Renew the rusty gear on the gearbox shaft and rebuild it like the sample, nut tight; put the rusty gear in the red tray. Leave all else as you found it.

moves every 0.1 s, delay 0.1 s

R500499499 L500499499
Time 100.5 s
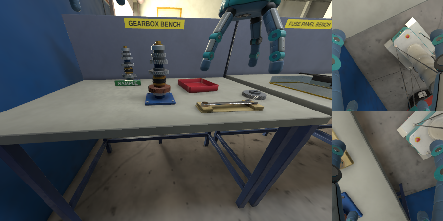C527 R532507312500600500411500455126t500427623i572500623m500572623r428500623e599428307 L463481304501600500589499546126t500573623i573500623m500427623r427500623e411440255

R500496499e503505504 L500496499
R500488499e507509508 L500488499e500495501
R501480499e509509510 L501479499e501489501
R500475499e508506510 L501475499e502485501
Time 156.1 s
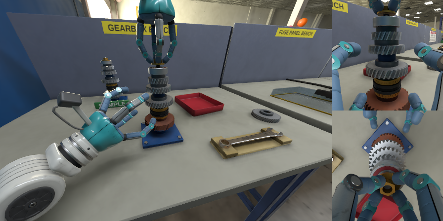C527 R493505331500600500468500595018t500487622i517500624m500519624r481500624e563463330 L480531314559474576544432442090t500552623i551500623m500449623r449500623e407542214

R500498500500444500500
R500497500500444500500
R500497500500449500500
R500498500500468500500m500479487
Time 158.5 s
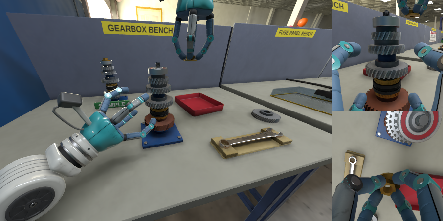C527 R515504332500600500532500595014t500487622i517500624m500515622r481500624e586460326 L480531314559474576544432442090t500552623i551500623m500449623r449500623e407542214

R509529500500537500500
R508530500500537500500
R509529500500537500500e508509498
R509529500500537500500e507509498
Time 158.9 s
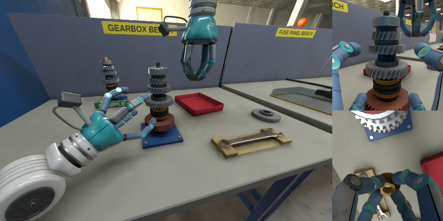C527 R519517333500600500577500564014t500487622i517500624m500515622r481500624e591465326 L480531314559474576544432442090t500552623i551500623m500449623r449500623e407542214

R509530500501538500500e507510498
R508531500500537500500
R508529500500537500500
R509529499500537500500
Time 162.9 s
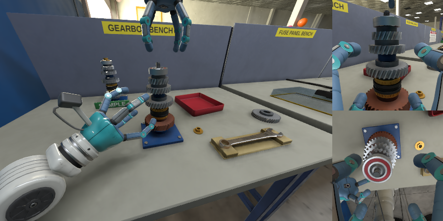C527 R496499331501600500579500439088t500449623i550500623m500551623r449500623e568457329 L480531314559474576544432442090t500552623i551500623m500449623r449500623e407542214

R493532499
R498540499
R500538499
R501531499
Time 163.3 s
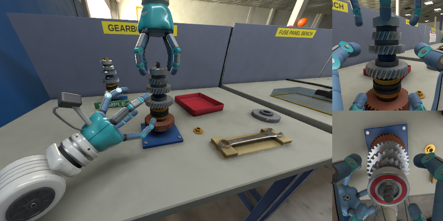C527 R493513331500600500579500439088t500449623i550500623m500551623r449500623e564463330 L480531314559474576544432442090t500552623i551500623m500449623r449500623e407542214

R501522499
R501515499
R500507500
hold
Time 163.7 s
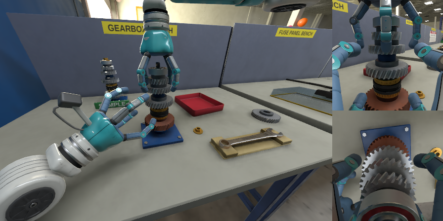C527 R493523331500600500579500439088t500449623i550500623m500551623r449500623e564469331 L480531314559474576544432442090t500552623i551500623m500449623r449500623e407542214

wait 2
Rt500509500i492500500m500491500r509500500
Rt500513500i489500500m500488500r512500500
Ri489500500m500488500r512500500
Ri493500500r507500500
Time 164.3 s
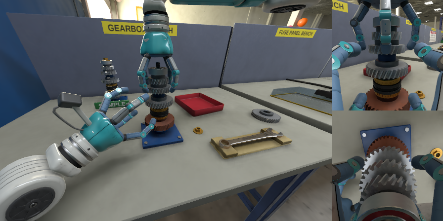C527 R493523331500600500579500439076t500456623i545500623m500545623r455500623e564469331 L480531314559474576544432442090t500552623i551500623m500449623r449500623e407542214

Rt500509498i486500497m500485497r515500497
R500499499t500522493i468500489m500467489r532500489
Rt500533485i455500476m500453476r546500476
Rt500533485i455500476m500453476r546500476
Rm500454476
Ri456500477
Rt500531486
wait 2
R501493499
R501488499
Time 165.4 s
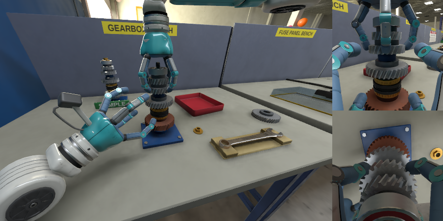C527 R493523331500600500579500439063t500463622i539500622m500540623r462500623e564469331 L480531314559474576544432442090t500552623i551500623m500449623r449500623e407542214

R500482499
R500473499
R500462499
R500456499
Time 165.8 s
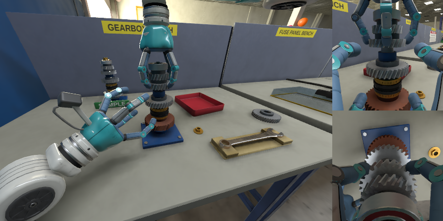C528 R493518331500600500579500439063t500463622i539500623m500540623r462500623e564467330 L480531314559474576544432442090t500552623i551500623m500449623r449500623e407542214

R501454502
R501458506
R501470514
R502483523
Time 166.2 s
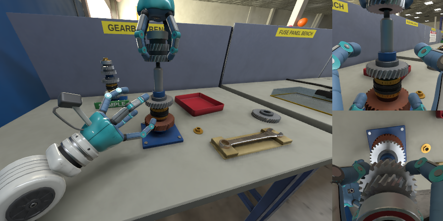C528 R493501332500600500579500439063t500463622i539500623m500540623r462500623e564458329 L480531314559474576544432442090t500552623i551500623m500449623r449500623e407542214

R502494536
R503502545 L501498500
R503514544 L505497506
R503523540 L510496512
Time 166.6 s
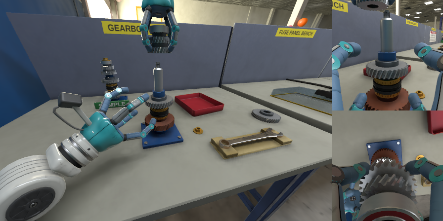C528 R493499347500600500579500439063t500463622i539500623m500540623r462500623e562458329 L480531314559474576544432442090t500552623i551500623m500449623r449500623e407542214

R502535532 L514495516
R501542524 L514497516
R501548518 L514497515501500500500
R501549516 L513498514
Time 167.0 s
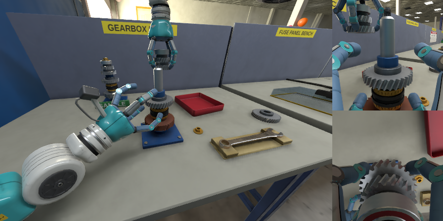C528 R494514362500600500579500439063t500463622i539500623m500540623r462500623e558466330 L485530320559473576544432442090t500552623i551500623m500449623r449500623e411541220

R502550515 L512498513
R501549515500501501500 L510498511
R501549513 L506498506
R501548511
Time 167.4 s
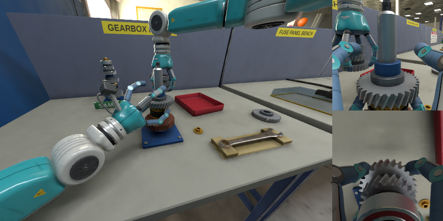C528 R494537369500600500579500438063t500463622i539500623m500540623r462500623e555478330 L490530327559473576544432441090t500552623i551500623m500449623r449500623e416539227

R501543507
R500534503
R500523500
R501513499
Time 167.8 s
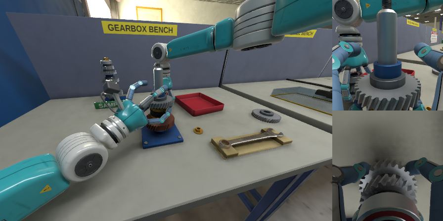C528 R494557373500600499579500438063t500463622i539500623m500540623r462500623e549489328 L490530327559473576544432441090t500552623i551500623m500449623r449500623e417539227

R500507499
R500505499
hold
R500500499
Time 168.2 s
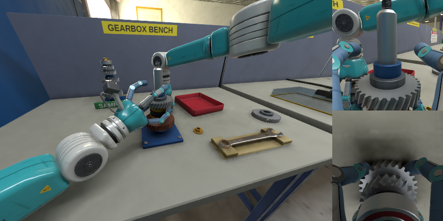C527 R494563373500600500579500438063t500463622i539500622m500540623r462500623e547492327 L490530327559473576544432441090t500552623i551500623m500449623r449500623e417539228

hold
hold
R501502499t500517495i475500492m500474492r526500492 L500497499501500499500
R501501499t500501500i499500500m500500501r501500500 L500495499
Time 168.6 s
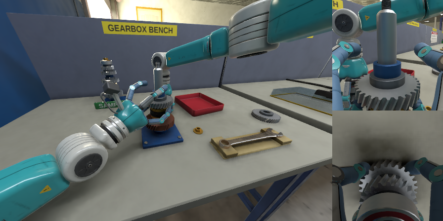C527 R494563374500600500579500438063t500463622i539500622m500540623r462500622e547492327 L490530327559473576544432441090t500552623i551500623m500449623r449500623e417539228

Rt500499500i501500500m500501500r499500500 L500494499501500499500
R501499499t500498500i502500500m500502500r498500500 L500493499502500499500
R501492499t500497500i503500500m500503500r497500500 L500492499502500499500
R501482499t500492500i507500500m500507500r493500500 L500489499
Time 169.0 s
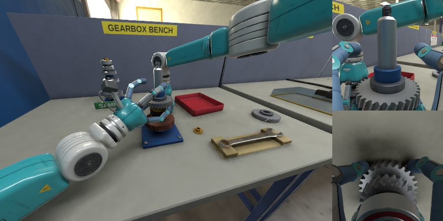C527 R494563373500600500579500438069t500460622i541500623m500542623r459500623e547492327 L490528327559470575543433440090t500552623i551500623m500448623r448500623e417539228

R500468499t500482500i516500500m500515500r484500500 L501481499501500499500
R501457498t500484500r485500500 L501474499
R500449497t500490500 L501474499m500503500r503500500
R500447494 L501478499m500504500r504500500
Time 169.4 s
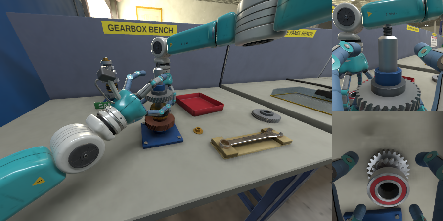C528 R495548373500600500579500438098t500444623i555500623m500555623r445500623e550486328 L490522327559470575542432440093t500552623i551500623m500446623r445500623e417539228

R500447489i502500500 L501486499m500505500r505500500
R500447484
R500447480 L501496499m500505501r505500501
R500448479 Lm500506501r506500501
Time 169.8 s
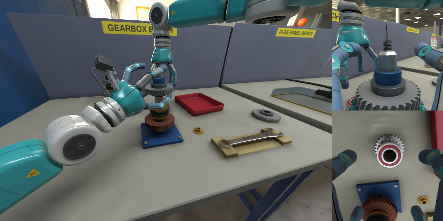C528 R494526368500600500579500438101t500443623i558500623m500557623r442500623e555474330 L490518327559470575543433440092t500551623i551500623m500446623r446500623e417539228

R500450477
R499452474 Lm500507501r507500501
R499458468
R498466461 L501497499m500507501
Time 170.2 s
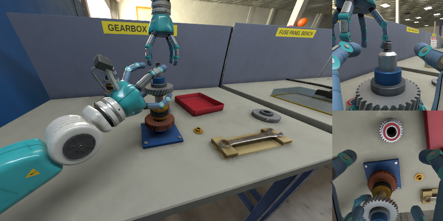C528 R494506358500600500579500438101t500443623i558500623m500557623r442500623e559464330 L490518327559470575542433440092t500551623i551500623m500446623r447500623e417539228

R498476454 Lm500508500r507500500
R498485451
R499495457 Lm500508500r508500500
R499502465 Lm500508500
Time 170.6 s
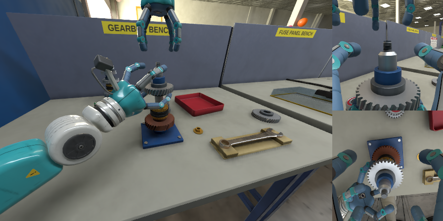C528 R493498339500600500579501438101t500443623i558500623m500557623r442500623e563458329 L490518327559470575543433440091t500552623i551500623m500447623r447500623e417539228

R499512476
R500522485e503506501
R500534493e503513502 Lm500509500
R500539497e503521503
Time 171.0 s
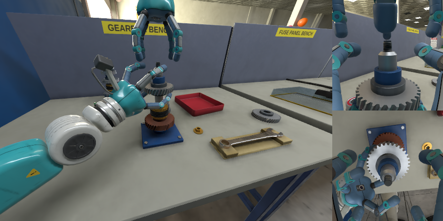C528 R493505330500600500578500438101t500443623i558500623m500557623r442500623e564459329 L490518327559470575542433440091t500552623i551500623m500447623r447500623e417539228

R500537498e500522503 Lr508500500
R501529499e501517502
R501520499e500511502
R501515499e500507501 Lr509500501
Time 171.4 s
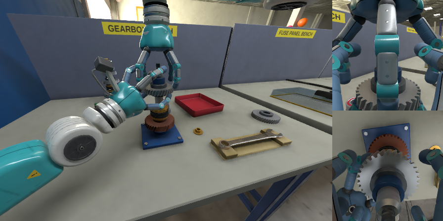C527 R493521330500600500578500438101t500443623i558500623m500557623r442500623e565468330 L490518327559469575542433440091t500552623i551500623m500448623r448500623e417539228

R500507499e500504500 Lm500509501
hold
hold
Lr509500500
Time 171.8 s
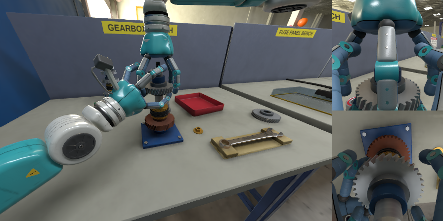C528 R493523330500600500579500438101t500443623i558500623m500557623r442500623e565469330 L490517327559470575542433440090t500552623i551500623m500448623r448500623e417539228

Rt500505500i495500500m500495500r505500500 Lm500510500
Rt500513500i487500500m500488500r513500500
Ri487500500m500488500r513500500
Ri488500500m500489500r512500500
Rt500498500i499500500m500499500r505500500
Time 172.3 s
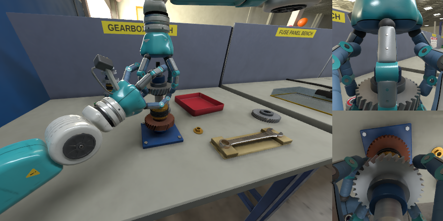C528 R493523330500600500579500438082t500453623i549500623m500548623r453500623e565469330 L490518327559470575542433440089t500552623i551500623m500449623r449500623e417539228

Ri493500500m500493500r507500500
Rt500508500i478500497m500478497r521500497
Rt500519498i464500492m500465491r534500491 Lm500508500
Rt500522497i461500489m500463489r537500489
Rr537500488 Lr507500500
hold
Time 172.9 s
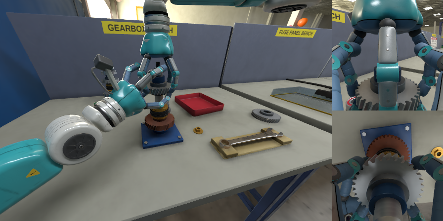C528 R493523330500600500579500438078t500454623i547500623m500545623r455500623e565469330 L490518327559470575542433440090t500552623i551500623m500448623r449500623e417539228

hold
L501501499t500502500i502500500m500506500r505500500
L500505498
R500498499500500499500 L496505494r504500500
L492504488m500504500r502500500
L486501481m500502500
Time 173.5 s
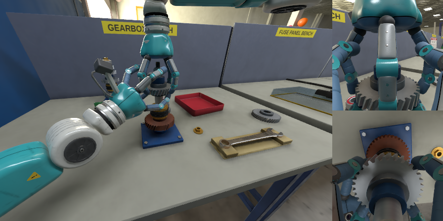C528 R493524330500600500579500438078t500454623i547500623m500545623r455500623e564469330 L489519326558469575542433439089t500553623i553500623m500451623r451500623e416539227

R500494499 L483500476m500500499r497500500
R500487499 L482501476m500499500r495500500
R500477499 L485504480m500496500
R500463499 L491511487m500495500
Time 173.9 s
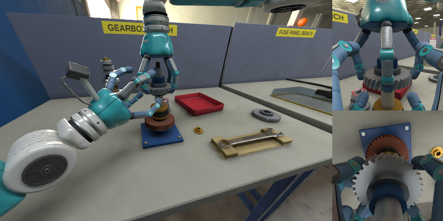C528 R493522330501600499579499438078t500454623i547500623m500545623r455500623e564469330 L482520318558469575542433439088t500553623i553500623m500452623r450500623e410541218

R500450499 L496518493499500501500
R502449499 L499520497496500503500m500497500
R506455500501499500500 L501520500494500505500
R514469502 L503519502491500507500
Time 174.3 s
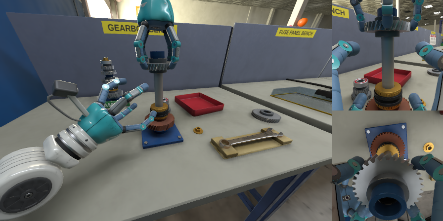C528 R493506330500600500579500438078t500454623i547500623m500545623r455500623e564460330 L480527314559472576544432441092t500553623i553500623m500448623r447500623e406542215

R523480505 L503517502490500508500
R535491507 L504515502489500509500
R545499509 L504515502489500509500
R551508510 L503518501491500508500
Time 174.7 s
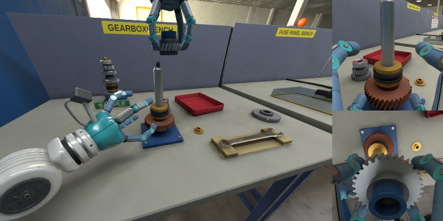C528 R502497333500600500579500439078t500454623i547500623m500545623r455500623e573456328 L481536316561490579551429451093t500553623i553500623m500447623r447500623e408542214

R551515511 L502520501493500506500
R546523510 L501519500495500504500
R542531509 L501515500
R538536507 L501508499
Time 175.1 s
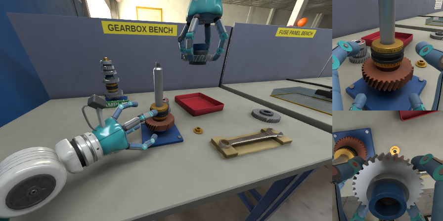C528 R523505338500600500579500439078t500454623i547500623m500545623r455500623e593460324 L482545317561505579558429459093t500553623i553500623m500447623r447500623e409543214

R536538507e530508485 L500502499
R535539507e527508485
R534539507e523508486
R534540507e522510486
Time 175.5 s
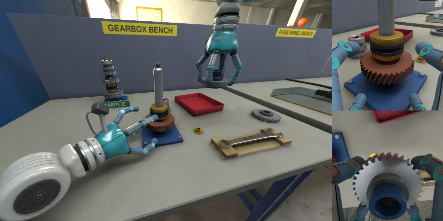C527 R539523341500600500579500439078t500454623i547500623m500545623r455500623e606465318 L482547317561505579558429459093t500553623i553500623m500447623r447500623e409543214

R535540507e520508486
R534540506e515509489
R531538506e512509491
R522536504e506511496
